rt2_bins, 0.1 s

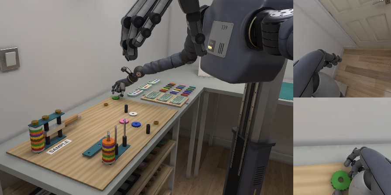R 354 -697 882, 44 16 -88, 34 -94 0, 36, tips 15 12 112, 15 82 112, 6 44 74, -10 41 66, -22 39 59. L 480 414 1362, 0 0 -100, -100 0 0, 96, tips 15 12 123, 21 -106 124, 4 -106 125, -13 -107 122, -28 -104 102. Camera 623 767 1423, -29 -89 -35, -96 29 4

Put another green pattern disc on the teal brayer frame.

0 128 128 126 128 128 128 159 128 128 128 128 128 129 128 128 128 128 128 128 128 128 128 128 128 128 128 128 128 0 128 128 128 128 128 128 128 128 128 128 128 128 128 128 128
